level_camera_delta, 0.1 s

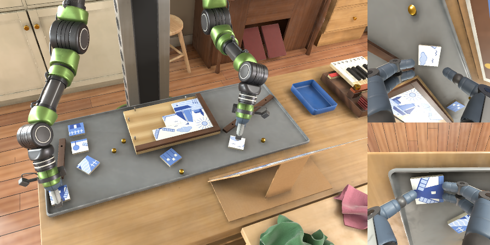R -369 931 524, 0 100 1, -42 -1 91, 45, tips 0 -30 129, 12 32 131, -12 32 131. L 241 873 764, 0 100 1, -26 1 -97, 50, tips 0 34 131, 12 -33 132, -12 -33 132. Base. Camera 1704, 3 73 68, 100 -4 0

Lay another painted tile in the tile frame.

R500498501500500500485t500503499i500498499m500498499 L500500500500500500499t500500500i500500501m500500500 B500500500
